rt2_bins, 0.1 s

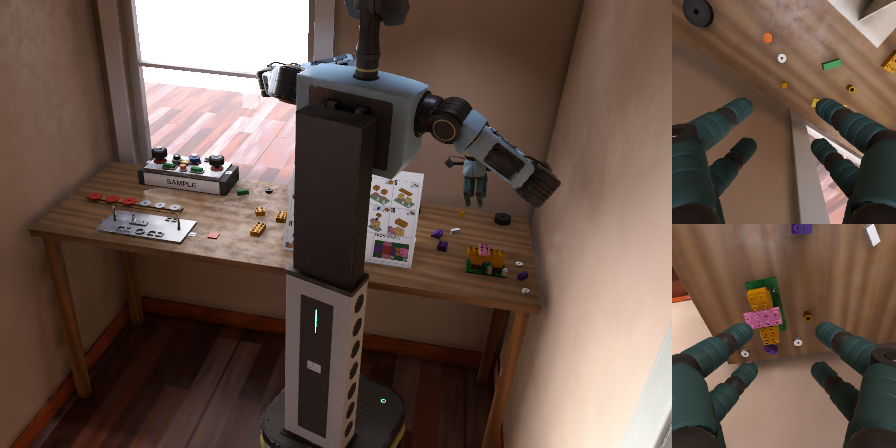R 330 -273 1030, 4 -18 -98, 99 14 1, 47, tips 18 -31 131, 19 32 131, -19 31 131, -19 -31 131. L 449 199 1123, 0 1 -100, -79 61 0, 47, tips 19 31 131, 19 -32 131, -19 -31 131, -19 31 131. Base. Camera -1383 -671 1904, 77 39 -50, 48 -88 5

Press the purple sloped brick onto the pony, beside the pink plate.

0 133 135 129 128 128 155 149 128 128 128 128 128 128 128 128 128 128 128 128 128 128 128 128 128 128 147 128 128 128 128 128 128 128 128 128 128 128 128 128 128 128
